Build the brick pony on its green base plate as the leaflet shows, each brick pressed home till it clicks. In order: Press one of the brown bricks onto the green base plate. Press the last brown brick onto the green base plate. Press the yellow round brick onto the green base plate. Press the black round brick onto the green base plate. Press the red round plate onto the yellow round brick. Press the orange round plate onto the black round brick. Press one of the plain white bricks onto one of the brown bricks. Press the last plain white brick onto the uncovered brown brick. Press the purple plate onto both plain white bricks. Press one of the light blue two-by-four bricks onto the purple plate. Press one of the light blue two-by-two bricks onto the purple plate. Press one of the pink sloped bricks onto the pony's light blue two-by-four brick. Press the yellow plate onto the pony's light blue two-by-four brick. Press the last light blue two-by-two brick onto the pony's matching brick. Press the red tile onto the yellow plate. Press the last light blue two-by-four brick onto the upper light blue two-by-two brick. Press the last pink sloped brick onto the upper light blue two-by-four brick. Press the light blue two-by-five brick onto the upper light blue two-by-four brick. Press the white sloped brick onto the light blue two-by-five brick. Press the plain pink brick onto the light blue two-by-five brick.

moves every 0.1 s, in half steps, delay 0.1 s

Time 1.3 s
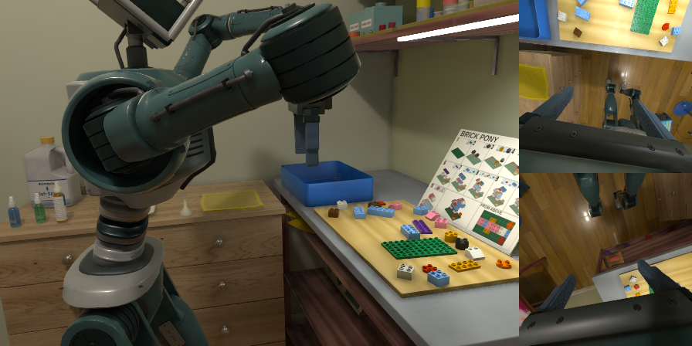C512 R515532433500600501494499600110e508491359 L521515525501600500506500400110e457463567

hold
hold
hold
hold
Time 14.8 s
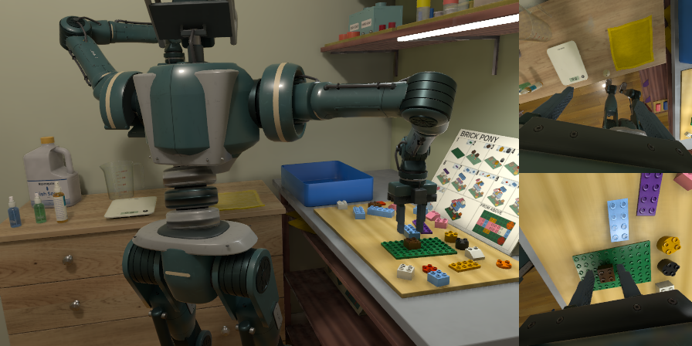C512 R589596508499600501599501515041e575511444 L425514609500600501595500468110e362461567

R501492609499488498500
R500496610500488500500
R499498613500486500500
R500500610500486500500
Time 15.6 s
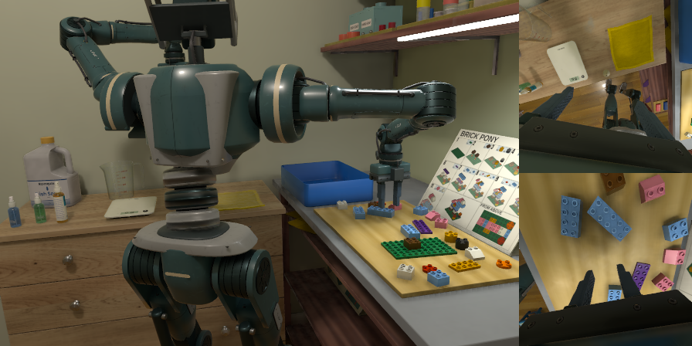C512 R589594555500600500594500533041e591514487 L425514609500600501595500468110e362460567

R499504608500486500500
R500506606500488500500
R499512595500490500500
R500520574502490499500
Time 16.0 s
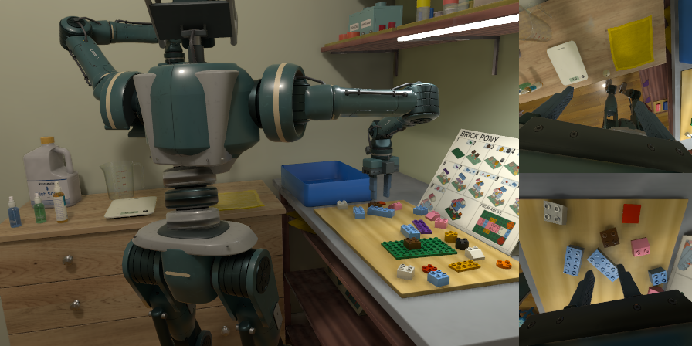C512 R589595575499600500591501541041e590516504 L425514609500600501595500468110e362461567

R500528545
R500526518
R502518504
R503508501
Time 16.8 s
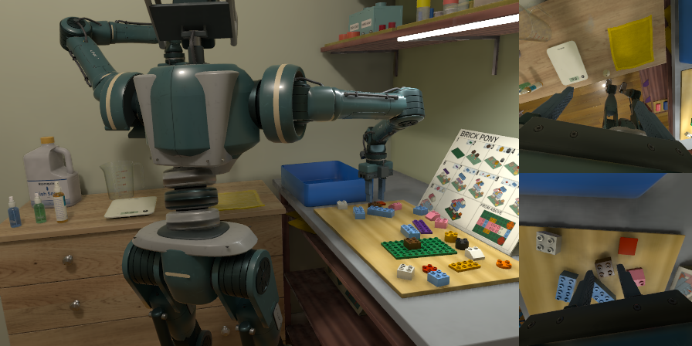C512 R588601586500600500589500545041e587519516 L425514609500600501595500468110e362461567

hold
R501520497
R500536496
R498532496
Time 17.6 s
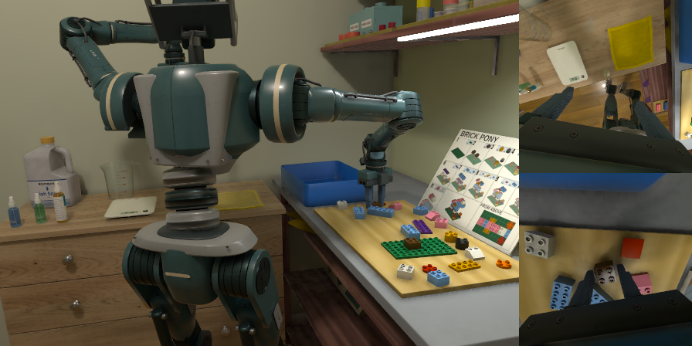C512 R588607585500600500589500545041e587521517 L425514609500600501595500468110e362461567

R500500500500500500460
hold
hold
hold
hold
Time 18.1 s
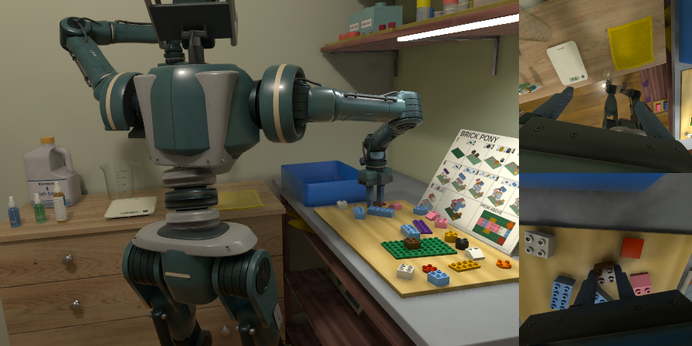C512 R588607585500600500589500545030e587521517 L425514609500600501595500468110e362461567

hold
R500490500
R502474499
R503458487500502500500
R506446468498504501500
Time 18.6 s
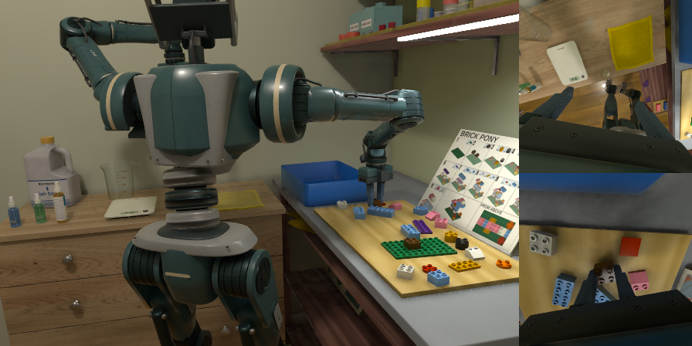C512 R589603585500600500589500545030e587520516 L425514609500600501595500468110e362461567

R512450440500508500500
R517462415500512500500
R519480396498514501500
R521492391498514501500
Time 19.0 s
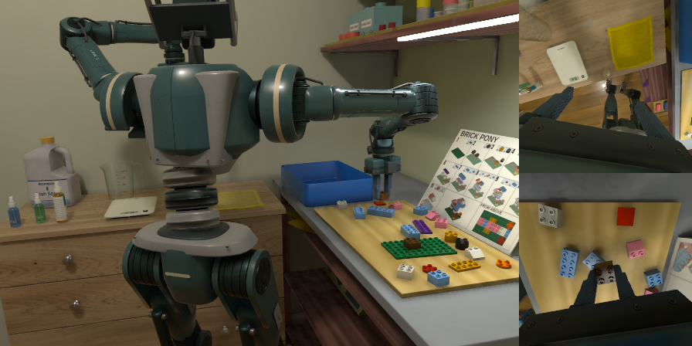C512 R591594571500600501592500539030e590516502 L425514609500600501595500468110e362461567

R520500389498512501500
R523502390500512500500
R523502390500512500500
R521502391500512500500
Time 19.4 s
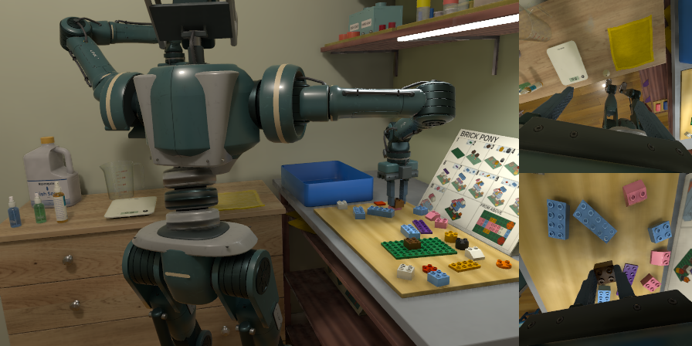C512 R596594548500600500595500530030e590515480 L425514609500600501595500468110e362461567

R521502391498514501500
R521504391498514501500
R521504391500512500500
R520506389500512500500e453494416 Le500498500
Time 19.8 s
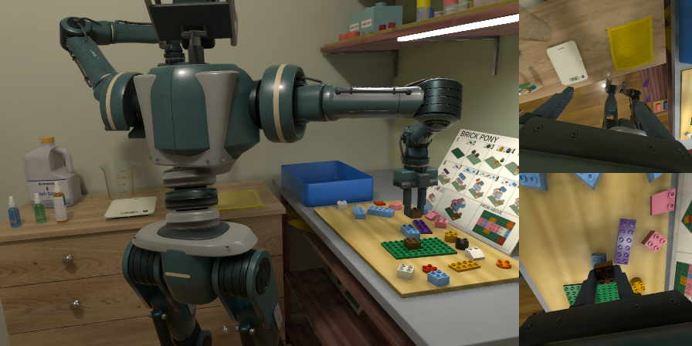C512 R601595522500600500598500520030e582512455 L425514609500600501595500468110e362461567

R519512396498512501500e455496429
R517520410498512501500e464498447
R514526435
R507528465500504500500
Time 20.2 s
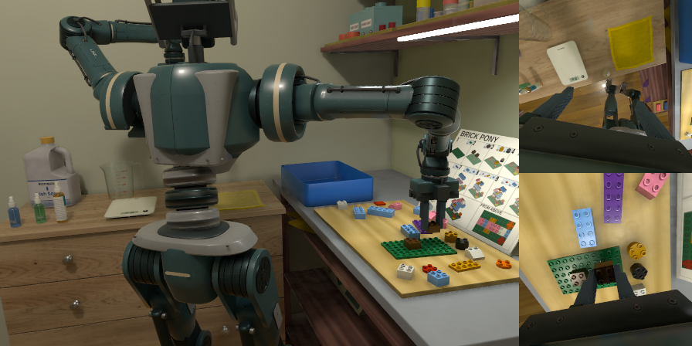C512 R605598504500600500599500512030e575511444 L425514609500600501595500468110e362461567

R503524487
R501516497
hold
hold
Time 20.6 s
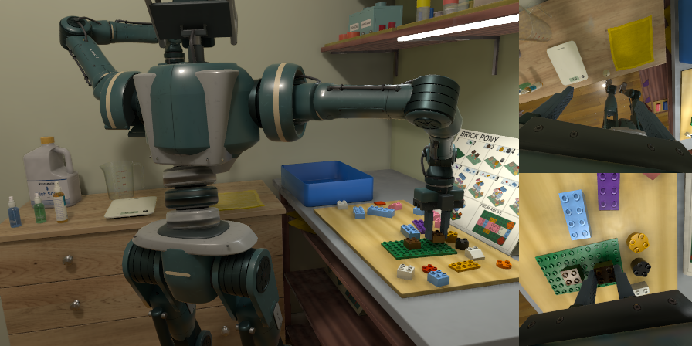C512 R605602501500600500599500511030e574511443 L425514609500600501595500468110e362460567

R501500502
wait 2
R501506502
R501514502
R501514502
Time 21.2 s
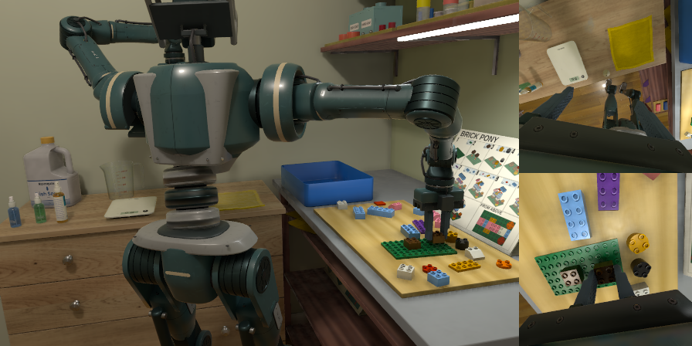C512 R605603501500600500599500511030e575511444 L425514609500600501595500468110e362460567

R500510500
R500506500
hold
hold
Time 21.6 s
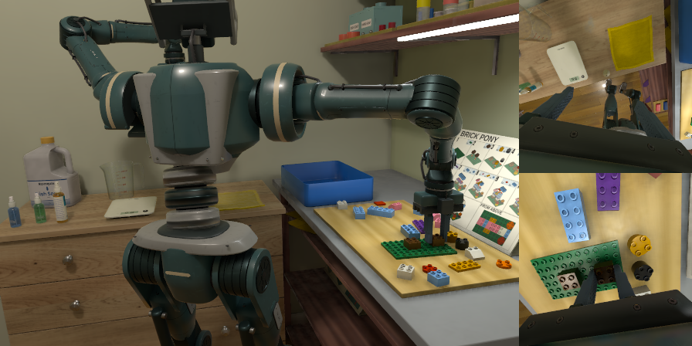C512 R605605502500600500599500511030e576511445 L425514609500600501595500468110e362460567

hold
R500500500
R500496500
R499494498500502500500
R499496498
R499500498
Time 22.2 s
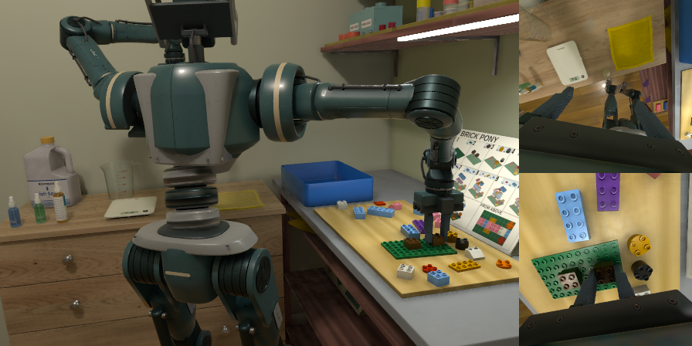C512 R605604502500600500599500511030e575511444 L425514609500600501595500468110e362460567

R500504500
R500506500
R500508500
hold
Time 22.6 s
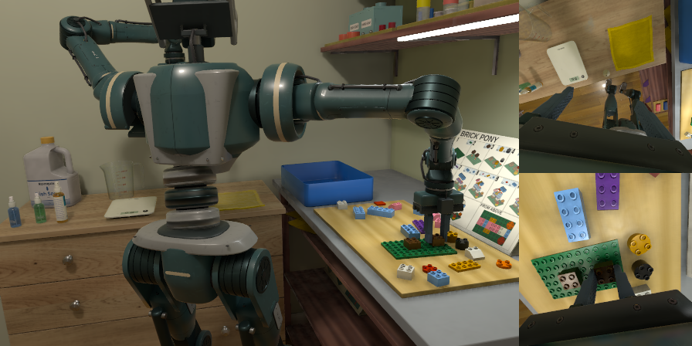C512 R605604501500600500599500511030e575511445 L425514609500600501595500468110e362460567

hold
hold
R500512500
R500518500501500497500
R500520500
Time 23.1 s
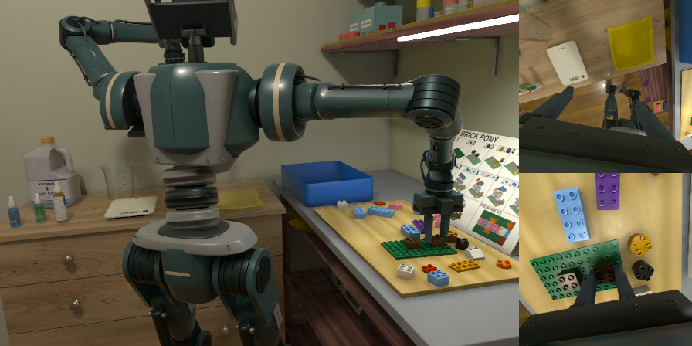C512 R605605501500600500599500511030e576511445 L425514609500600501595500468110e362460567

hold
R502510499
R502502499
R500500500
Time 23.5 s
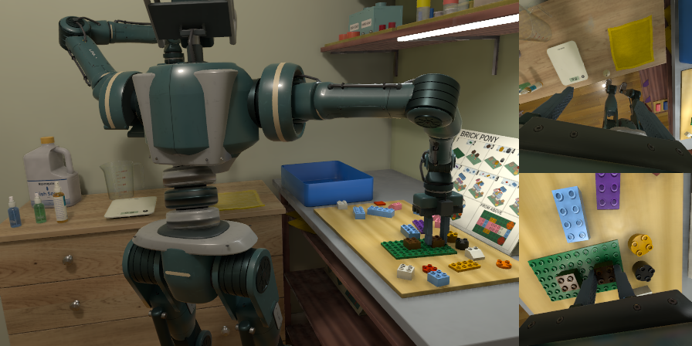C512 R605606501501600500599499511030e576511445 L425514609500600501595500468110e362460567

hold
R500500500
hold
R500500500500500500510
hold
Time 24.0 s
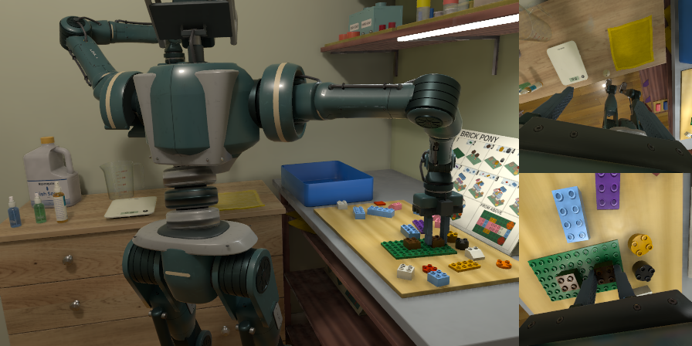C512 R605606501501600500599499511030e576511445 L425514609500600501595500468110e362460567

hold
hold
R500498500
R500484500
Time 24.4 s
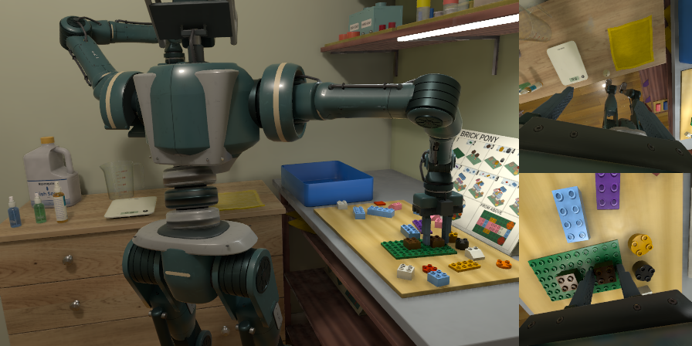C512 R605606501501600500599499511040e576511445 L425514609500600501595500468110e362460567

R503472501500504500500e491504487
R507468505500520500500
R514470511500538500500
R522476516500556500500
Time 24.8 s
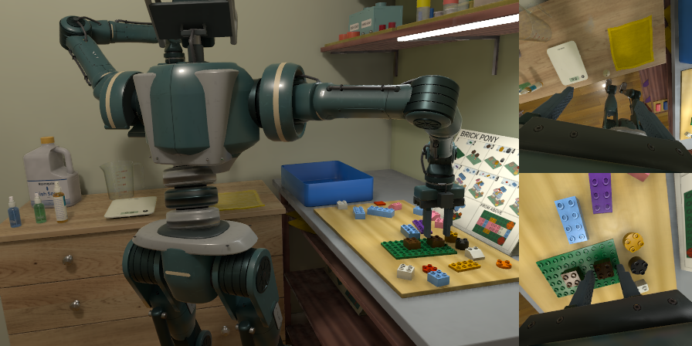C512 R606600502501600501600499501040e574511443 L425514609500600501595500468110e362460567

R526484520500568500500
R530490523500572500500e518508522
R532494524500572500500e515510526
R532498524500572500500e519508529
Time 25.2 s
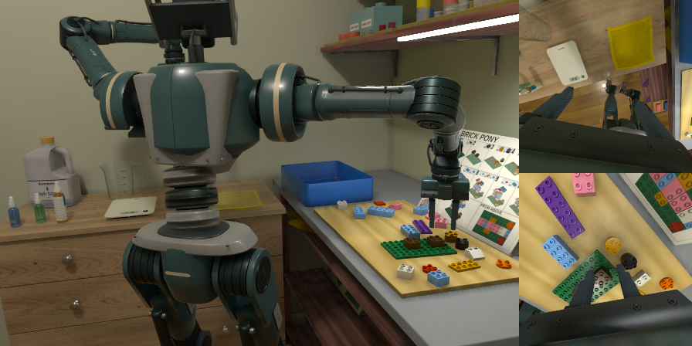C512 R612597506500600500589500454040e577512446 L425514609500600501595500468110e362461567

R531500522500572500500e520504530
R528506520499566498500e516506528
R522510518499556498500
R514516511500536500500
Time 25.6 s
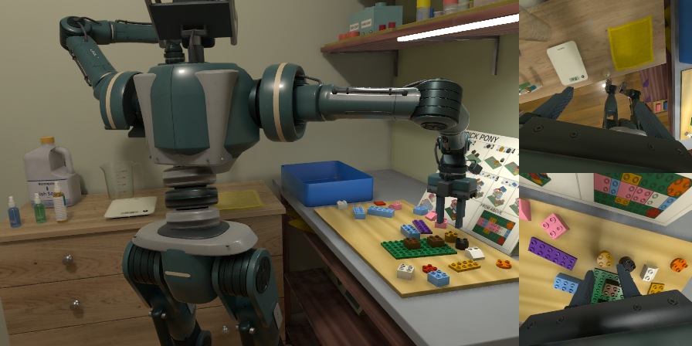C512 R618597511500600500557500418040e580513452 L425514609500600501595500468110e362461567

R506520504500518500500
R502516499
R501508502
hold
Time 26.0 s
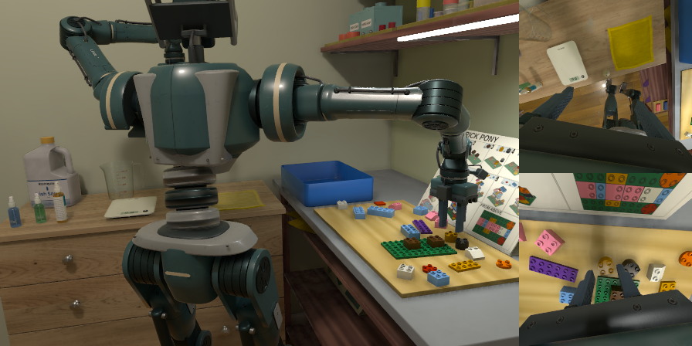C512 R620600512500600500546500411040e582513455 L425514609500600501595500468110e362461567

R500502500
hold
hold
R500520500
R500536500
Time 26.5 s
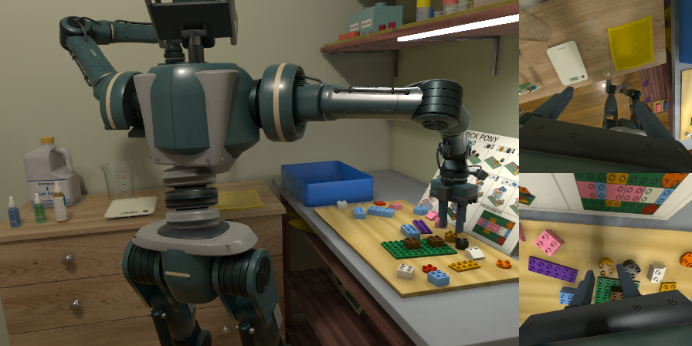C512 R620601512500600500546500411040e582513456 L425514609500600501595500468110e362461567

R502532499
R502516499
R500506500
hold
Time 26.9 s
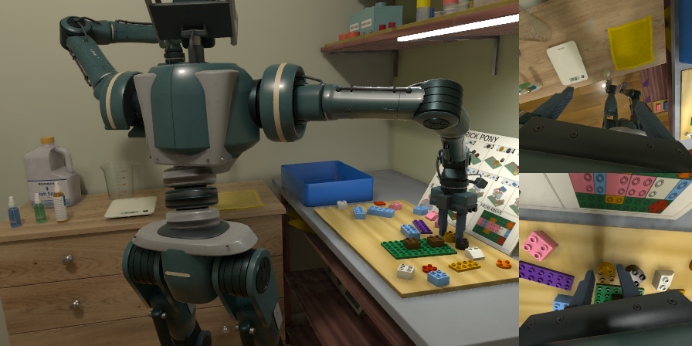C512 R620607512500600500546500411040e584513458 L425514609500600501595500468110e362461567

hold
hold
R500498500500500500460
hold
R500500500
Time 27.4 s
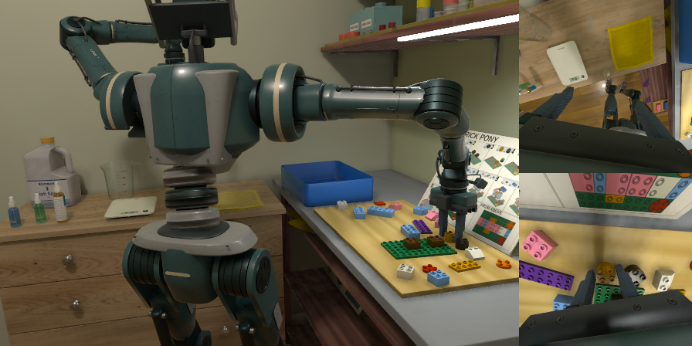C512 R620607512500600500546500411033e584513458 L425514609500600501595500468110e362461567

hold
hold
hold
R500492500
R500478500
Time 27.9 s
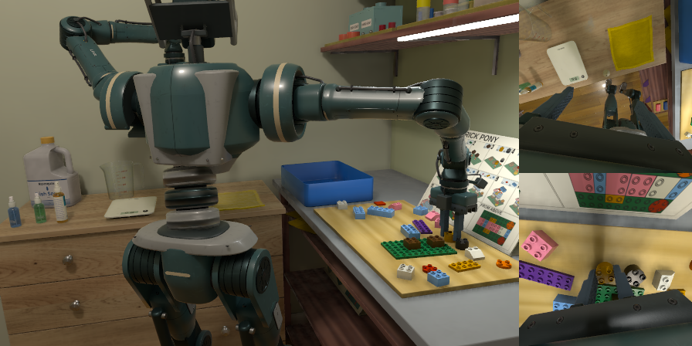C512 R620607512500600500546500411029e584513458 L425514609500600501595500468110e362461567

R491460500500504500500
R477446498500510500500
R453446495500514500500
R426460491500518500500e466500450
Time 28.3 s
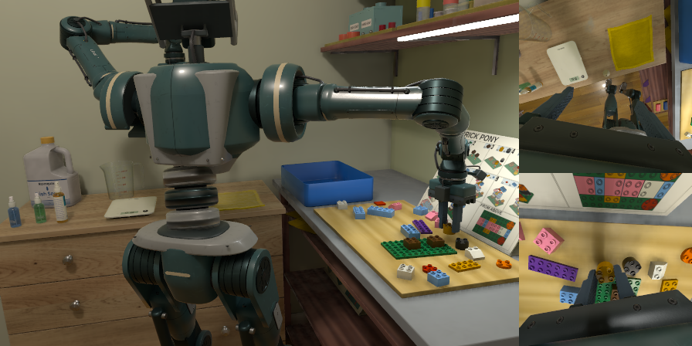C512 R618599512500600500543500410030e581513454 L425514609500600501595500468110e362461567

R407478489500522500500e466500450
R398492489501522502500e469496457
R398504489499522503500e474494466
R398512489498522501500e478494471
